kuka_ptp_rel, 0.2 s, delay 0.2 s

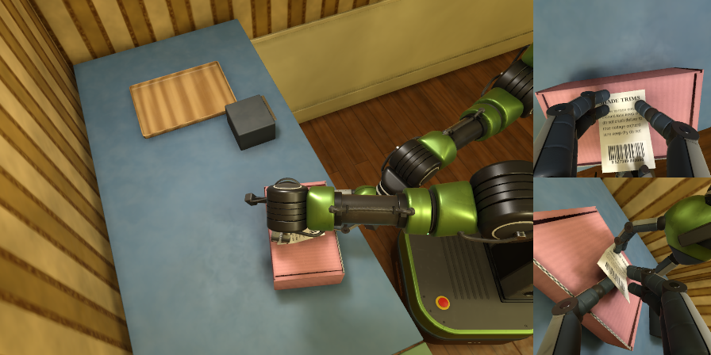R joints -36 13 85 0 -66 49, 630 89 117, 90 5 -43, 41 -42 81, 17, tips 0 -19 145, 12 15 146, -12 15 147. L joints -5 46 39 39 -84 82, 719 97 93, 8 1 -100, -13 -99 -2, 34, tips 0 26 145, 12 -25 146, -12 -25 147. Torso joints 639. Base. Camera 726 470 921, 3 -52 -86, -100 -1 -3

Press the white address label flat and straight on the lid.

R: PTP_REL {A1 -0.16, A2 -0.38, A3 0.55, A4 -0.10, A5 -0.15, A6 0.18}
R: GRIP(15.6)
L: PTP_REL {A1 -0.01, A2 -0.07, A3 0.15, A4 -0.01, A5 -0.05, A6 0.05}
L: GRIP(35.5)
